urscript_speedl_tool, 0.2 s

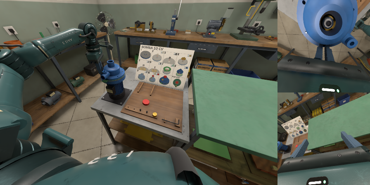R 535 12 -84, 26 50 82, 92 14 -38, 110. L -232 285 504, 1 100 -1, 5 -1 -100, 8. Base. Head 20 42. Camera 495, 0 67 74, 100 0 0

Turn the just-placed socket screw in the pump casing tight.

speedl(in_tool([0.000, 0.000, 0.000, 0.00, 0.00, 0.00]), a=5) # right
rq_move(0) # right
speedl(in_tool([-0.002, -0.002, 0.000, -0.03, 0.00, 0.28]), a=5) # left
rq_move(255) # left
set_base([0.000, 0.000, 0.00])
set_head([0.00, 0.00])
